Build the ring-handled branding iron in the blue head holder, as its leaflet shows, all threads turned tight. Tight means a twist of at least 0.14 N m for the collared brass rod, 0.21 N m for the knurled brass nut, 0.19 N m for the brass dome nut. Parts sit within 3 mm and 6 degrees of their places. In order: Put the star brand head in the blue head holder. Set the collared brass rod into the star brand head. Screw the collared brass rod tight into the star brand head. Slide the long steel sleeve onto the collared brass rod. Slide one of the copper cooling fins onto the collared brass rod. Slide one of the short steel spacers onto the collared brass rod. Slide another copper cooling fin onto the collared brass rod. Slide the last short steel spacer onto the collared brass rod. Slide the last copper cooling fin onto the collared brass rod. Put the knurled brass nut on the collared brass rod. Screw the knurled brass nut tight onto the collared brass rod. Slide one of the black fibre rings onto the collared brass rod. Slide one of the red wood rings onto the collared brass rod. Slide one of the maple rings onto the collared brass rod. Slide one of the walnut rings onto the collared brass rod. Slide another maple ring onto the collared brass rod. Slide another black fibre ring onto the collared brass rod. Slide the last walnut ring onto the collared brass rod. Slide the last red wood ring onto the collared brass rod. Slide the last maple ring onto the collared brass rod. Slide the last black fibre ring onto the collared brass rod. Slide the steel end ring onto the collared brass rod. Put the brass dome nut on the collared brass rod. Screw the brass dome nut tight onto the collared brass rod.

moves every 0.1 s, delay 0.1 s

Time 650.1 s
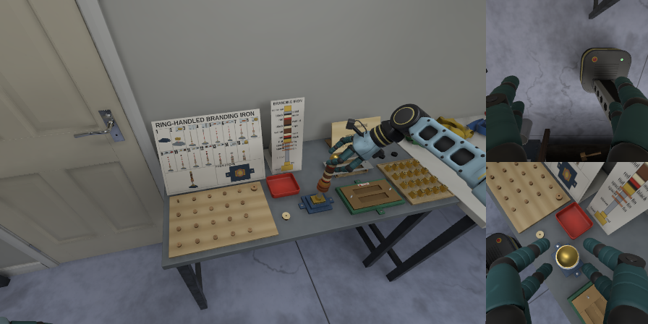C545 R575623376447582523539500592039t519472631i519527631m481528631r481472631e608571287 L399628260500600500598500520112t519566631i519434631m481434631r481566631e381553188 E488545

Rt500506500i500494500m500495500r500505500
Rt500506500i500494500m500495500r500506500
Rt500506500i500494500m500495500r500505500
Rt500506500i500494500m500495500r500506500
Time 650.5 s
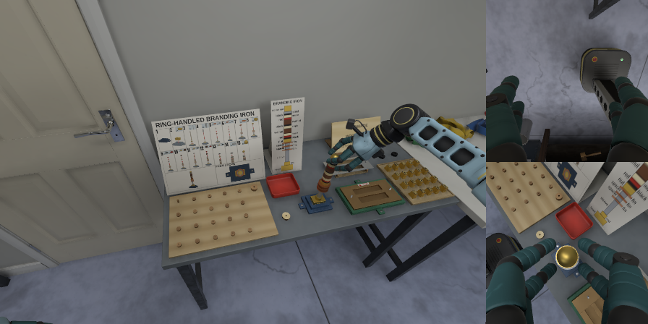C545 R575623376447582523540500592023t519480631i519520631m481522631r481479631e608571287 L399628260500600500598500520112t519566631i519434631m481434631r481566631e381553188 E488545

Rt500506500i500494500m500495500r500506500
Rt500506500i500494500m500495500r500505500
Rt500506500i500494500m500495500r500506500
Rt500502500i500497500m500495500r500506500
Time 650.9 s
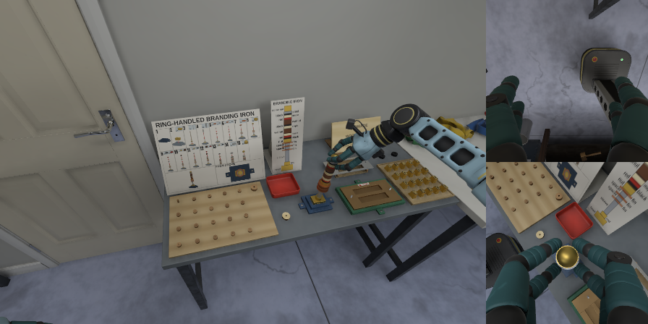C545 R575623376447582523540500592011t519487632i519514632m481517631r481485631e608571287 L399628260500600500598500520112t519566631i519434631m481434631r481566631e381553188 E488545

Rt500502499i500497499m500498500r500502499
Rt500511495i500484492m500486494r500515493
Rt500519490i500472484m500474486r500526485
Rt500517491i500474485r500525486
R500498499500500500500i500476487
Rt499513493
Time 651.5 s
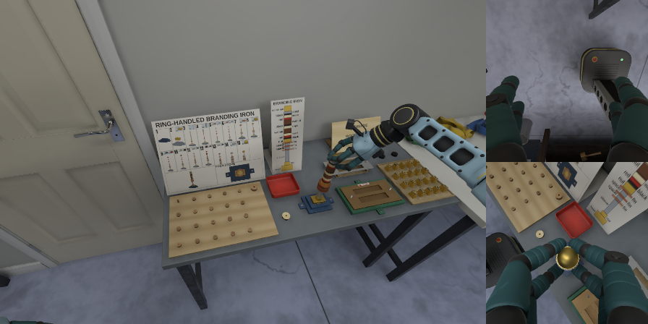C545 R575623376448582523540500592001t519492630i519510630m481513630r481488630e608571287 L399628260500600500598500520112t519566631i519434631m481434631r481566631e381553188 E488545

hold
Rt499513494r500525487
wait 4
R499497499
R498497499
hold
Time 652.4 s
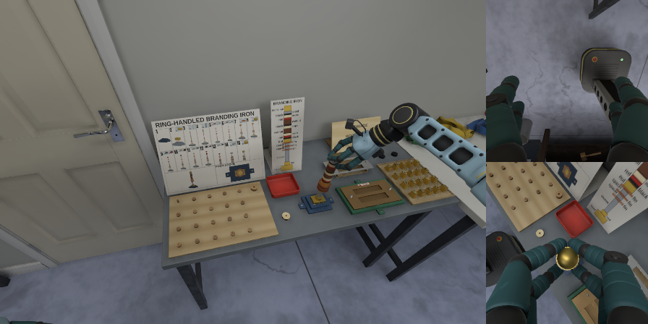C545 R575623376449583522539500592000t519492630i519509630m481513630r481488630e608570287 L399628260500600500598500520112t519566631i519434631m481434631r481566631e381553188 E488545

Rt499515492i500475485m500473484r500528484
Rt499517490i500472482m500470481r500531481
Rt499519489i500469479m500467478r500534478
Ri500470480m500467479r500533479
R499497498501502502500t499518490
R499496498501507502500
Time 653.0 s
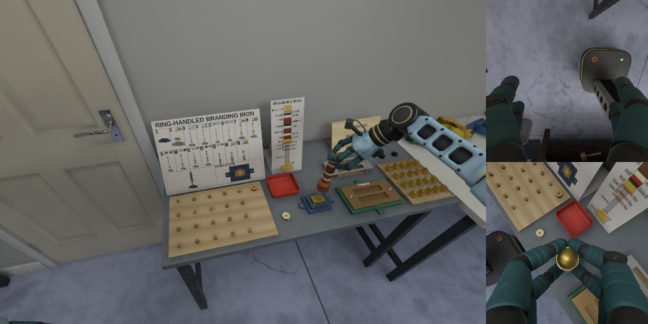C545 R574623376449583522540500592000t519493629i519508630m481513630r481488630e608570287 L399628260500600500598500520112t519566631i519434631m481434631r481566631e381553188 E488545

R499496498501515502500
R498496497502522502500
R498496496502527502500
R497497496502530502500t499518489i500470479m500468480
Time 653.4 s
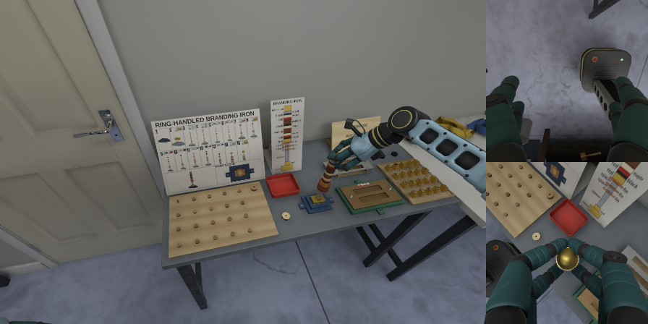C545 R574623375454584530555500583000t520494629i519508630m481513630r481488630e611569284 L399628260500600500598500520112t519566631i519434631m481434631r481566631e381553188 E488545

R497497497502531502500
R497497498502531502500
R497497498503528502500
R497497499503522502500
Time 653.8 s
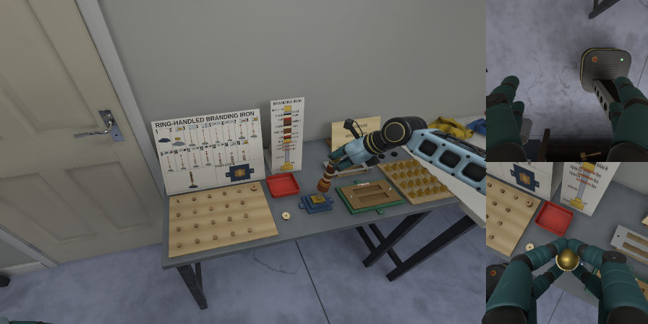C545 R574623375467584543578499562000t520495628i519507630m481513630r481488630e615566279 L399628260500600500598500520112t519566631i519434631m481434631r481566631e381553188 E488545

R498498499503515503500
R499498500503509502500
R499497500
hold
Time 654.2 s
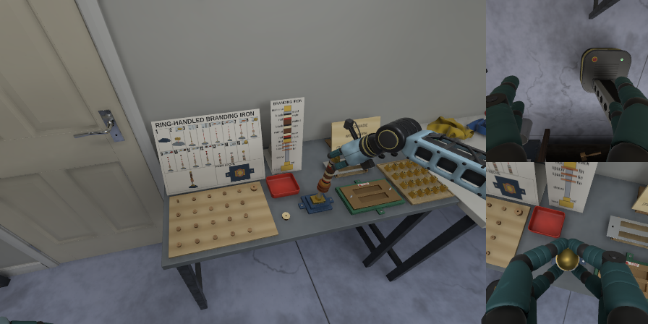C545 R574623375476584549589500545000t520495628i519507630m481513630r481488630e616565278 L399628260500600500598500520112t519566631i519434631m481434631r481566631e381553188 E488545

hold
hold
R499497500504505502500
R499497500504510502500
R498497500504517501500
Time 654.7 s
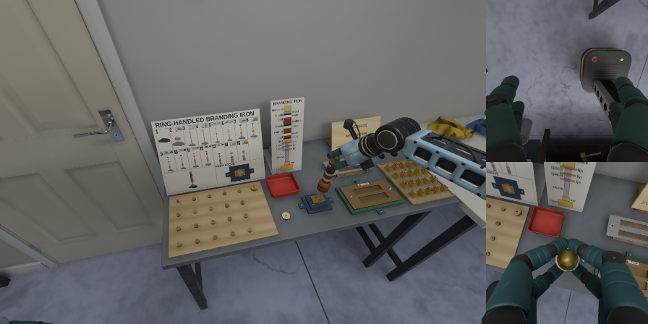C545 R574623375477584549590500543000t520495628i519506630m481513630r481488630e615565278 L399628260500600500598500520112t519566631i519434631m481434631r481566631e380553188 E488545

R498497500504523501500i500473481e500498501
R498497500503525501500
R498497500503525501500
R498497500503521500500
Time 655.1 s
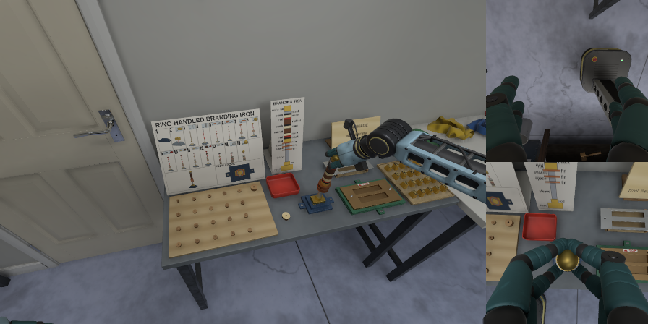C545 R573623375488584554598500522000t520496628i519505629m481513630r481488630e615565279 L399628260500600500598500520112t519566631i519434631m481434631r481566631e381553188 E488545

R499497500504517500500
hold
hold
hold
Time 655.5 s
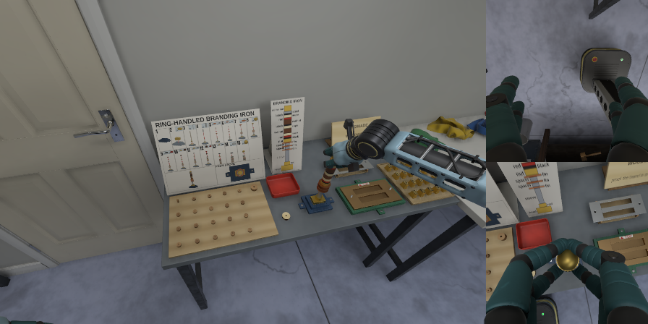C545 R573623375498583555600500503000t520496628i519505629m481514630r481488630e614567280 L399627260500600500598500520112t519566631i519434631m481434631r481566631e381553188 E488545

hold
R500497500503506500500
R500497500502511500500
R499497501502518499500
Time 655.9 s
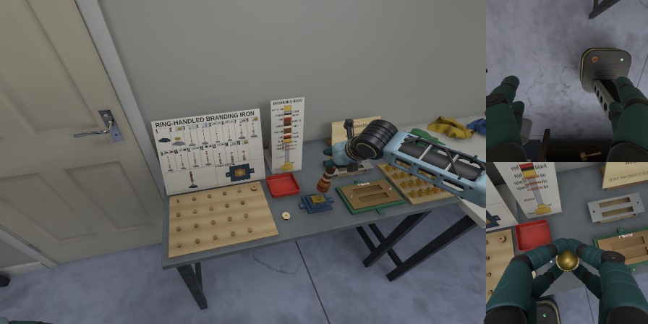C545 R573623375500583556600500500000t520495628i519505629m481514630r481488630e614567281 L399627260500600500598500520112t519566631i519434631m481434631r481566631e381553188 E488545

R499497501503522499500
R499497501503525499500
R499497501503525499500
R500497501503522499500
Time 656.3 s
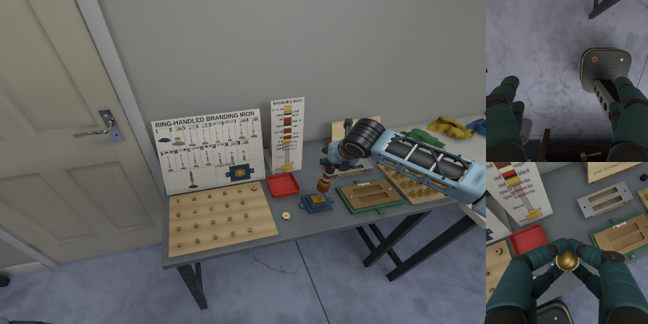C545 R573623375512583554598500478000t520496628i519505629m481514630r481488630e611570284 L399627260500600500598500520112t519566631i519434631m481434631r481566631e381553188 E488545

R500497501503517499500
hold
R501497500503506498500
hold
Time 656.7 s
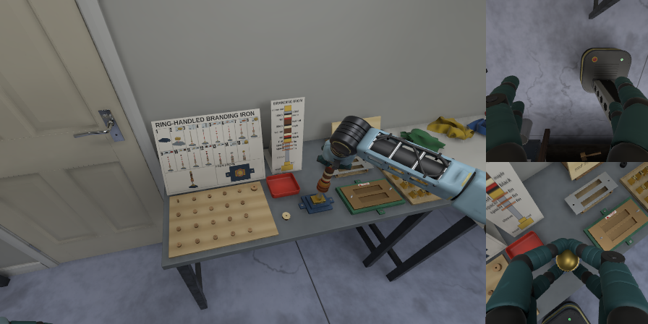C545 R572623375522584550591500459000t520496628i519505629m481514630r481488630e607572288 L399628260500600500598500520112t519566631i519434631m481434631r481566631e381553188 E488545

hold
hold
R502498500503506499500
R501498500503512499500
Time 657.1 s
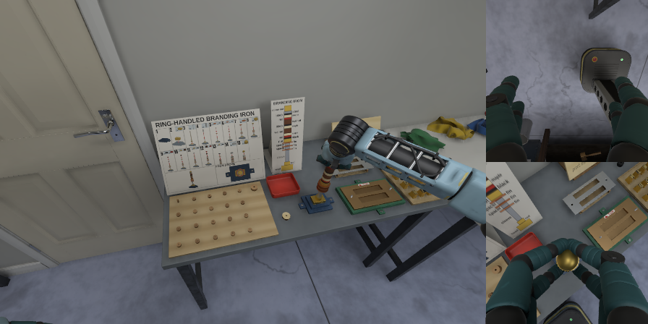C545 R572623375524584550591500458000t520496628i519505629m481514630r481488630e607573288 L399628260500600500598500520112t519566631i519434631m481434631r481566631e381553188 E488545

R501497501503516498500i500473480m500466478
R501498501503516498500
R501498501503512498500
hold
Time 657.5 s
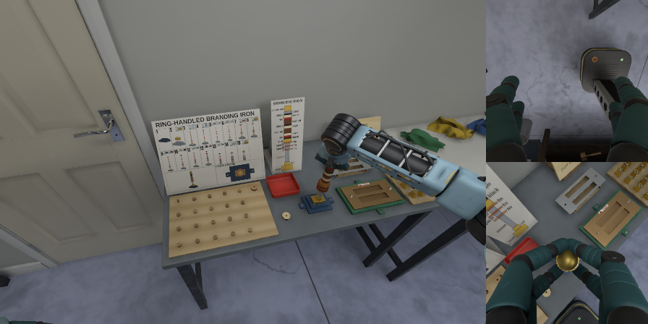C545 R572623376530584546584500446000t520496628i519505629m481514630r481488630e604574291 L399628260500600500598500520112t519566631i519434631m481434631r481566631e381553188 E488545

hold
hold
Rt499512493i500478486m500473485r500525486
Rt500504498i500492496m500490496r500509496
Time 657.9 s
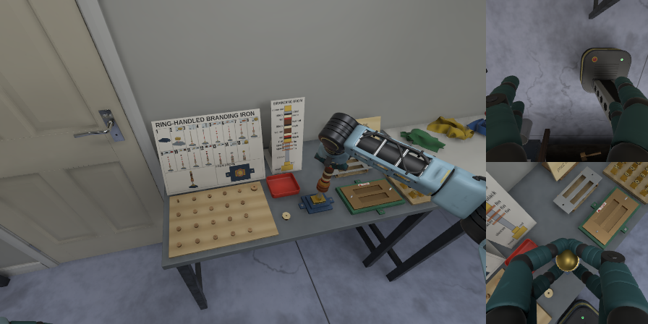C545 R572623376532584545581501442000t520496628i519505629m481514630r481488630e603575292 L399628260500600500598500520112t519566631i519434631m481434631r481566631e381553188 E488545

R503498499502502497500t500499500i500501500m500501500r500499500
Rt500497500i500503500m500503500r500497500
R502498499t500495500i500504500m500504500r500494501
Rt499480501i500520499m500516500r500482501
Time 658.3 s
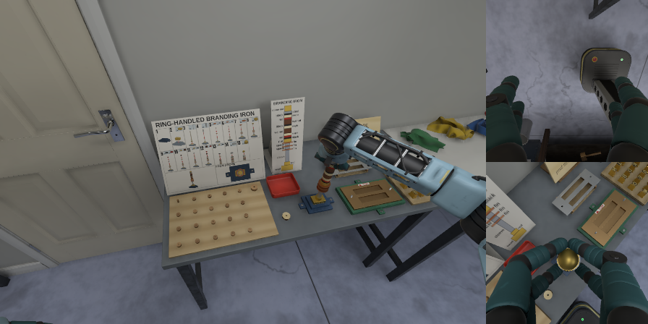C545 R573623376533583545581500441001t520493629i519509631m481518631r481486630e603575292 L399628260500600500598500520112t519566631i519434631m481434631r481566631e381553188 E488545

Rt499478502i500523499m500517500r500480501
Rt499485502i500521499m500511500r500487501
Ri500507500m500500499r500497500
Ri500499501m500496500r500502500
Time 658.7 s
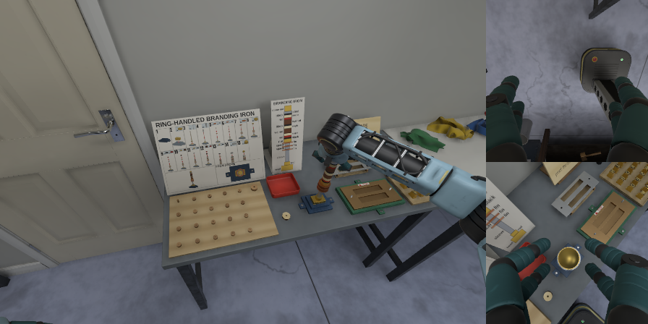C545 R573622376534582546580499441043t519472631i519531630m481532631r481469631e603575292 L399628260500600500598500520112t519566631i519434631m481434631r481566631e381553188 E488545

Rr500503500
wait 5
R501500499
hold
hold
R495494491e500505497
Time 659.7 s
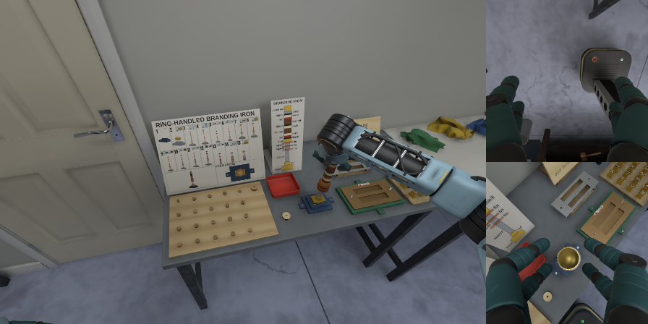C545 R573623376535582546580499440040t519472631i519528631m481528631r481472631e603575292 L399628260500600500598500520112t519566631i519434631m481434631r481566631e381553188 E488545

R489488482e501509494
R486482473501498500500e504512489
R488479468502495500500e510507485
R495480468505487499500e523495475
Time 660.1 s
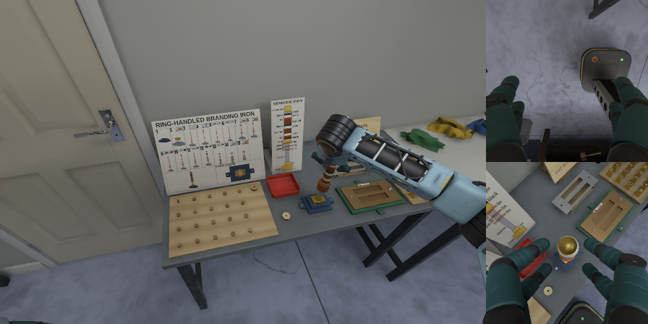C545 R570620372534582546581500441040t519472631i519528631m481528631r481472631e603578290 L399628260500600500598500520112t519566631i519434631m481434631r481566631e381553188 E488545

R504482471508479497500
R511483472511472496500
R515483471512469496500
R515483470512468496500
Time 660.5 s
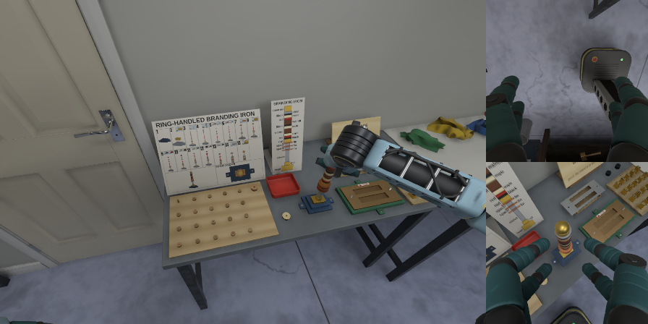C545 R570613362525576559591502459040t519472631i519528631m481528631r481472631e614572279 L399628260500600500598500520112t519566631i519434631m481434631r481566631e381553188 E488545

R514484470510469497500
R510487475508474497500
R508490480506480498500e503447465
R505494487503488499500
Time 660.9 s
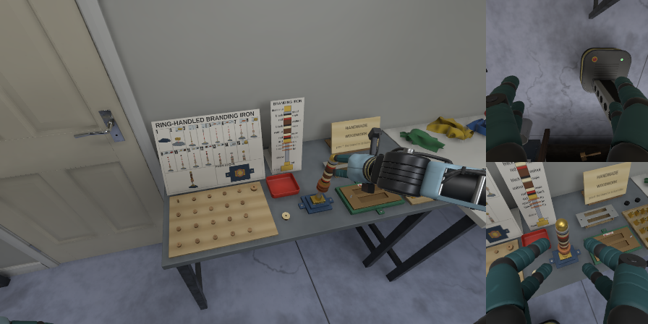C545 R574608354505566575600500493040t519472631i519528631m481528631r481472631e623547263 L399628261500600500598500520112t519566631i519434631m481434631r481566631e381553189 E488545

R503497494501494500500
hold
R501500499
hold
